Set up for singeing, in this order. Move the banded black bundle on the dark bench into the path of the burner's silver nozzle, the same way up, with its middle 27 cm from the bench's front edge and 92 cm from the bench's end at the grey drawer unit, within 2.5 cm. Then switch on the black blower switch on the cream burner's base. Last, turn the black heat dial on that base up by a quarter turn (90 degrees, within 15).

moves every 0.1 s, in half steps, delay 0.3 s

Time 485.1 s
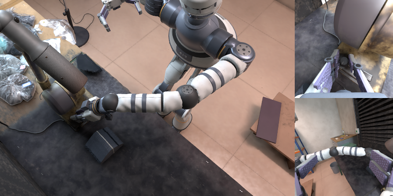C561 R490674426541507409411524461120e472701538 L442752366434574512518500598023e547703364

L501502498500500500509
hold
hold
hold
hold
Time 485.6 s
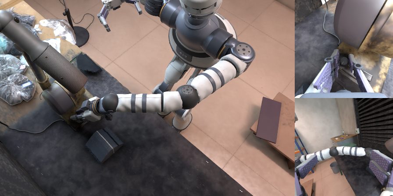C561 R490674426541507409411524461120e472701538 L442752366434574513519500598023e547703364

L504496501
L511488500499498497500
L520476497500494496500e517478483
L530464499500488494500
L532462499499484491500
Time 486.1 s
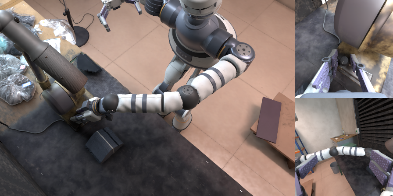C561 R490674426541507409411524461120e472701538 L443752366434574512518500598032e548703363

L530468499499482491500
L520478499498486493500
L511490500500494496500
hold
hold
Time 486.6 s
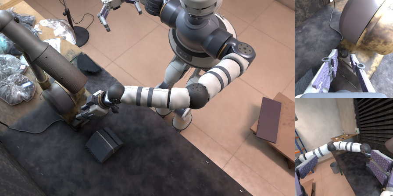C561 R490674426541507409411524461120e472701538 L450743366437578503506500600032e553693359

hold
L519492501500492500540
L542484501501484498540
L570476501501474496540e547442477
L590474500502466494540e559434480
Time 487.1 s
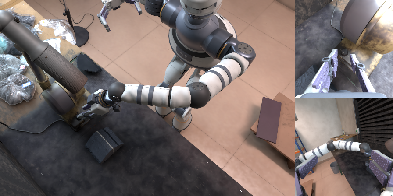C561 R490675426541507409411524461120e472701538 L451743366438579502504500600032e553691359

L602476496504460491540e561434485
L607480494504458489540e561438491
L609486490506458485540e555448495
L605486489504460484540e550458498
L587488490503466486540
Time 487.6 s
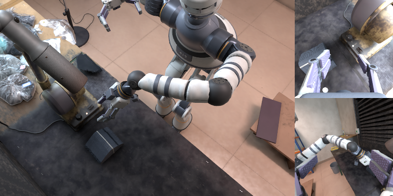C561 R490674426541507409411524461120e472701538 L472736365443581486476499597072e566676354

L567494493504474489535
L537496497503486493500
hold
hold
hold
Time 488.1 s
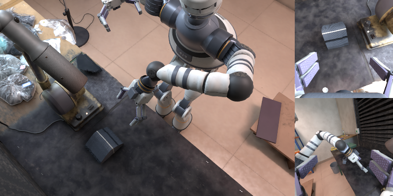C561 R490674426541507409411524461120e472701538 L494733363456586474449499586120e579666353

hold
hold
hold
hold
hold
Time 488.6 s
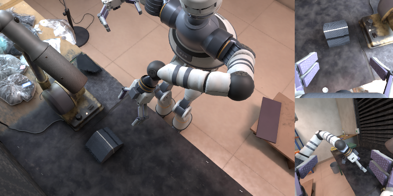C561 R490674426541507409411524461120e472701538 L495733363457586474448500586120e580665353

hold
hold
hold
hold
hold
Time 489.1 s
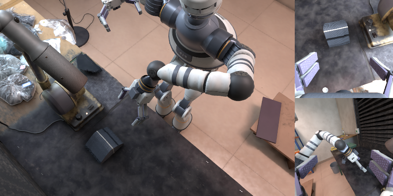C561 R490674426541507409411524461120e472701538 L495733363457587474448500586120e579665353

hold
hold
hold
hold
hold
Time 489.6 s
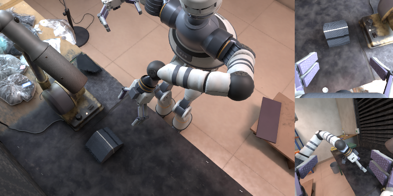C561 R490674426541507409411524461120e472701538 L495733363457587474448500586120e579665353

done
